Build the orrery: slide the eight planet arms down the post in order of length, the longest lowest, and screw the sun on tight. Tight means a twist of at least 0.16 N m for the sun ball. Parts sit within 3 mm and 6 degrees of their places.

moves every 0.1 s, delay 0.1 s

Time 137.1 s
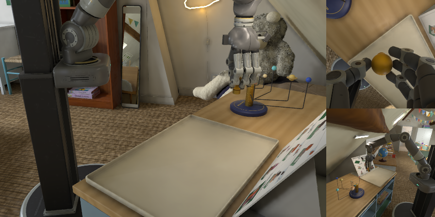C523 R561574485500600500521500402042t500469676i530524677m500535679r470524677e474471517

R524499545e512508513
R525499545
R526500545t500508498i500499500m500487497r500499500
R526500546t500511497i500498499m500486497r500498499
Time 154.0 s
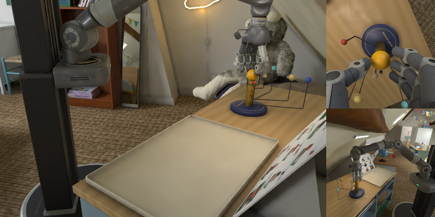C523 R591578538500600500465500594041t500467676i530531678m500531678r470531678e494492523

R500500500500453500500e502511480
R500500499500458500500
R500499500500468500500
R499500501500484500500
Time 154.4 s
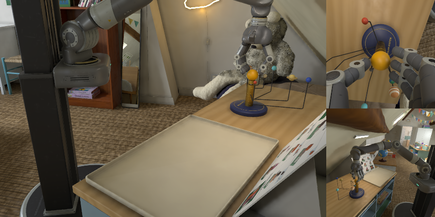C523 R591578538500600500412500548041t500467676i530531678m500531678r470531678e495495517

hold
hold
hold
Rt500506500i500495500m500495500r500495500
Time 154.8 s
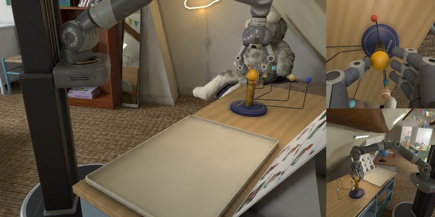C523 R590578538500600500406500535041t500467676i530531678m500531678r470531678e495495516

hold
Rt500506500i500495500m500495500r500495500
Rt500500499i500495500m500495500r500495500
Rt500504499i500499500m500499500r500499500
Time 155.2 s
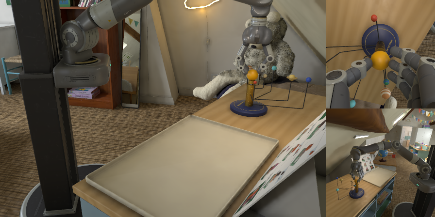C523 R591578538500600500406500535033t500471676i530526678m500527678r470526678e495495516

Rt500506498i500499499m500498499r500499499
R500500500500506500500
R500500500500520500500t500507498m500497499
R500500501500533500500t500506499r500499500e500500501
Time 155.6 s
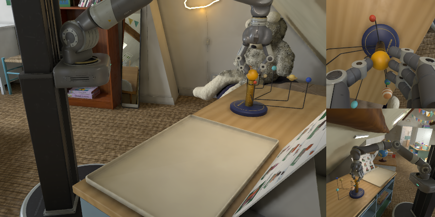C523 R591578538500600500409500543032t500472676i530524677m500527678r470524677e495495517

R500500501500542500500
R500500500500547500500
R499500500500549500500t500504499m500496499
R499501500500549500500i500499500m500495499
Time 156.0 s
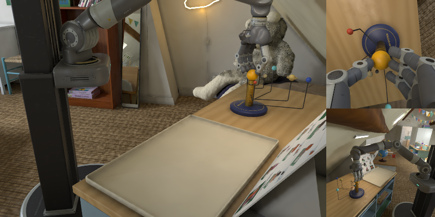C523 R591578538500600500455500589031t500473676i530524677m500527678r470524677e495494518

R500501500500549500500
R500500500500549500500
R500500500500548500500e500499503
R500501500500548500500
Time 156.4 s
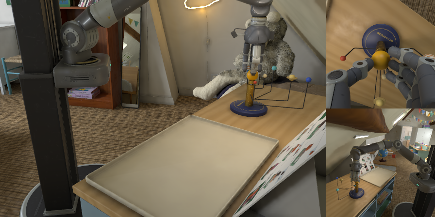C523 R590578538500600500528500596030t500473676i530523677m500527678r470523677e494493521

R500501498501549500500
R500500499500549500500
R500501499500549500500
R500501498500549500500
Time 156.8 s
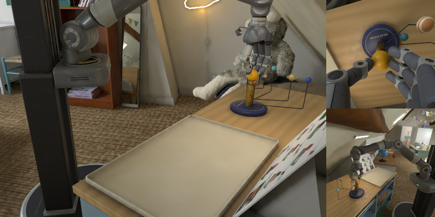C523 R590578538500600500586500551030t500474676i530523677m500528678r470523677e494492524

R500500498500549500500
R500501498500548500500m500494498
R500501498500549500500e500499505
R500501499500551500500
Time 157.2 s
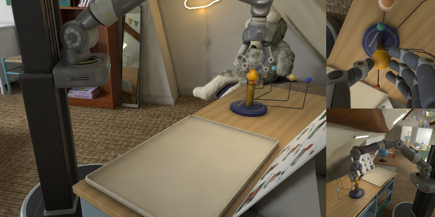C523 R590578538500600500597500478030t500474675i530523677m500527678r470523677e494490527

R500501499500551500500
R500501499500551500500m500495499
R500501499500551500500
R500501500500551501500
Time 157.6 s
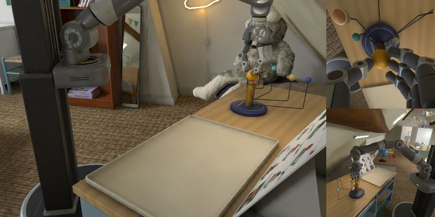C523 R591578538500600500553500415029t500473676i530523677m500526677r470523677e494490531

R500501500500551501500e501500507
R500501500500551500500m500497500
R500501499499551500500
R500501500499551500500t500505499
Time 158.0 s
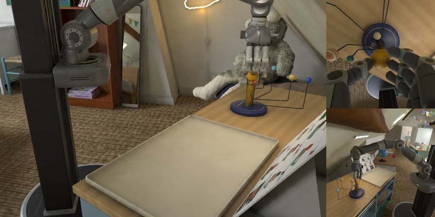C523 R590578538500600501476500403029t500473676i530523677m500525678r470523677e494489534

R500501499500551500500
R500501499500551500500
R500502499500551500500
R500502498500551500500e500501507
